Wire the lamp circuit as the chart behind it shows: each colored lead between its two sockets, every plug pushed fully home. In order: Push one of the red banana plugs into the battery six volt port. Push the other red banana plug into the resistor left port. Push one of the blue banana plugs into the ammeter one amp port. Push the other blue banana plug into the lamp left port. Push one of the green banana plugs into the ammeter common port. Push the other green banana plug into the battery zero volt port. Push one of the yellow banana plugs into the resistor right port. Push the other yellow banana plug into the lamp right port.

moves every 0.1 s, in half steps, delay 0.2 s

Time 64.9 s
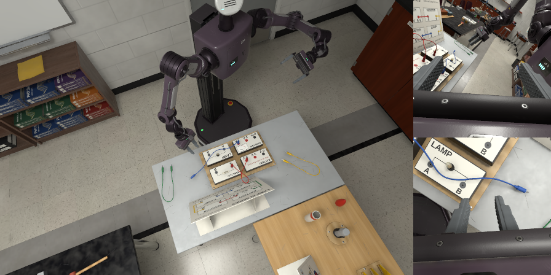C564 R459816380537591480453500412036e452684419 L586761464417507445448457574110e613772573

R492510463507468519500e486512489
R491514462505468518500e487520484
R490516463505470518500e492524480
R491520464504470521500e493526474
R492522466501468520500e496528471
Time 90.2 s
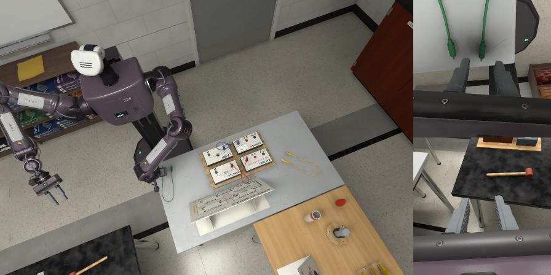C564 R301789307547557433418500443036e267689402 L404846363497591541400500493035e451744380

L500532513
L501526511500498500500
L502522508
L501518506
L500512504
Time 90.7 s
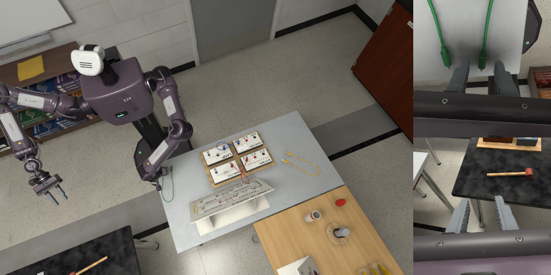C564 R301789307547557433418500443036e267689402 L404855367497591541400501491035e451749380

hold
hold
L501500502498500501464
hold
hold
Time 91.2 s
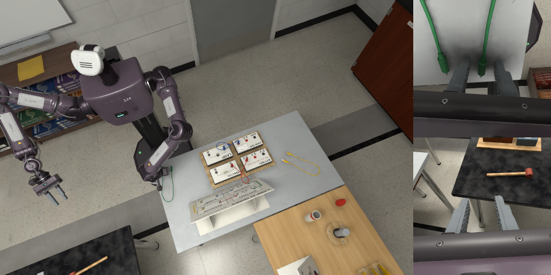C564 R301789307547557433418500443036e267689402 L404858367497591540400500491035e451750380

hold
L502498504
hold
hold
L501488502
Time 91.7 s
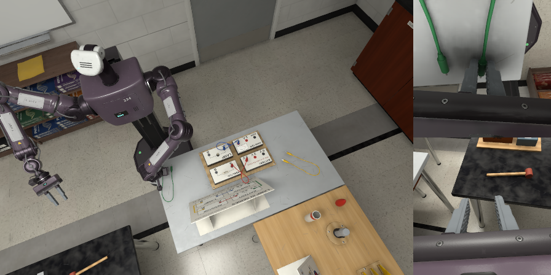C564 R301789306547557433418500443036e267689402 L404858367496592540400500491010e451750380

L499474503
L499456503495506498500
L504438503488512499500
L506420504482518500500
L507408505479522499500
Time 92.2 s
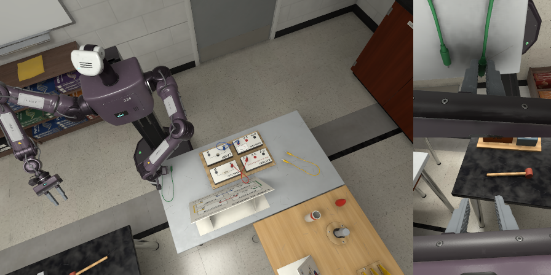C564 R301789306547557433418500443036e267689402 L404851367498593537400500494011e455744381

L509400504478522500500e526410520
L512398505479522502500e524398528
L513396507481522503500e528410537
L515396508481522503500e535426545
L517398507479520504500e536432553
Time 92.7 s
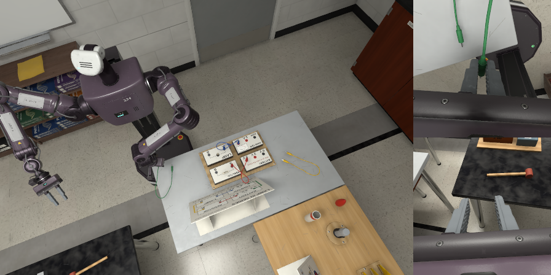C564 R301789307547557433418500443036e267689402 L406824368503598517401500514011e464720388

L517398507480520506500e529420566
L520396508481522507500e528424576
L520396508481520507500
L520398508481520507500
L522400509483520506500
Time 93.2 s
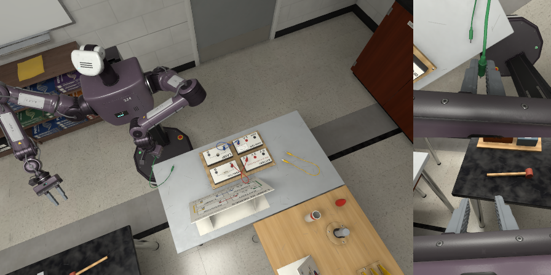C564 R301789307547557433418500443036e267689402 L411796369499600498406500534011e474701408

L522398509482522509500
L522398509482522509500e536490587
L524398508483520511500e532496585
L524398508483522511500e529506577
L524398508482522514500e525514570
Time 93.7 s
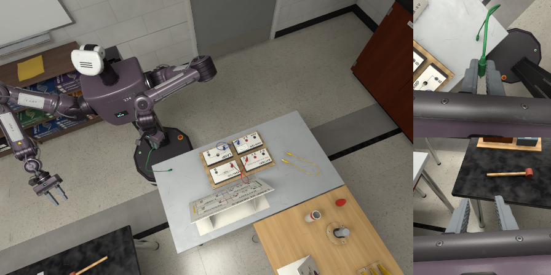C564 R301789307547557433418500443036e267689402 L417765371487597480415500553011e485698432

L524398508482522514500
L525398510483524515500
L525400510481524516500
L522402509482526518500
L522404509483526520500e507512530
